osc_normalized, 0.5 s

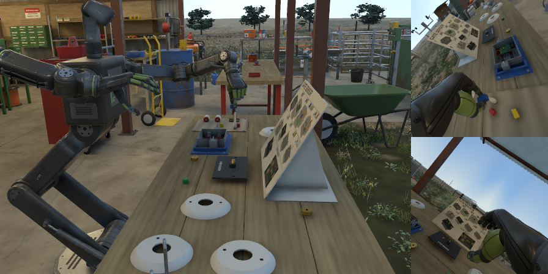R 330 -400 245, 67 19 -71, 69 18 70, 70, tips 15 5 125, 21 89 126, 4 89 125, -12 90 122, -27 91 108. L 562 187 111, 0 -1 -100, -40 92 -1, 2, tips 15 -35 124, 17 -59 125, 7 -45 63, -10 -43 56, -22 -41 51. Base. Camera 636 -1460 460, -12 95 -29, 99 12 -3

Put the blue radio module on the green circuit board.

[-0.002, -0.002, 0.000, 0.000, 0.000, 0.000, -0.44, 0.000, 0.000, 0.000, 0.000, 0.000, 0.000, 0.000, 0.000, 0.000, 0.000, 0.000, 0.000, 0.000, 0.000, 0.000, -0.178, -0.486, 0.005, -0.006, -0.010, 0.530, 1.00, 0.000, 0.000, 0.000, 0.000, 0.000, 0.000, 0.000, 0.000, 0.000, 0.000, 0.000, 0.000, 0.000, 0.000, 0.000, 0.000, 0.000, 0.000]
